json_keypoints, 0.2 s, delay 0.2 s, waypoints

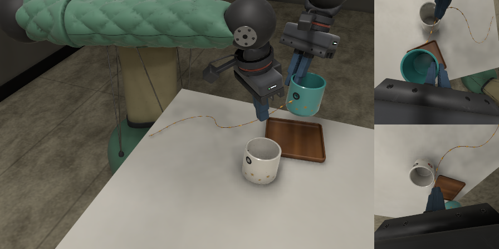R 884 155 957, -4 26 -96, -99 -16 0, 0. L 801 259 974, 19 -28 -94, -87 -50 -2, 7. Camera 1415 -110 1373, -78 15 -61, 20 98 0
{"right": {"points": [888.3, 123.5, 1072.7, 893.5, 156.5, 957.0, 873.7, 153.3, 957.0]}, "left": {"points": [778.7, 292.7, 1086.5, 789.4, 252.3, 973.2, 812.9, 265.9, 973.8]}}

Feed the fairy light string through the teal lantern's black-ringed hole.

{"right": {"points": [881.7, 126.6, 1074.6, 886.1, 159.8, 958.9, 866.4, 156.4, 958.9]}, "left": {"points": [777.5, 294.4, 1087.4, 791.9, 254.6, 974.7, 809.3, 264.6, 975.1]}}
